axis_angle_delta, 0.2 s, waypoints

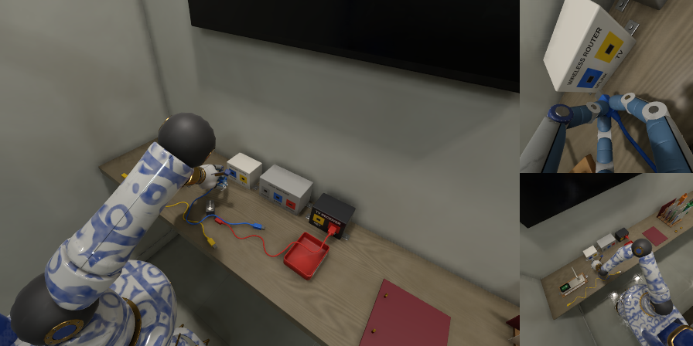R 605 192 58, 74 9 -67, -67 -7 -74, 5, tips 0 -5 143, 13 5 145, -12 4 146. Base. Camera 127 -352 705, 61 46 -65, 62 -79 2

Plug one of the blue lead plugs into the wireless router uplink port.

position: 0.5 -0.1 -0.3; rotation: -0.15 -0.36 -0.92 3.8; gripper: 1.3; thumb: 0.0 0.1 0.0; index: -3.2 -0.7 -2.2; middle: 3.2 -0.6 -2.3
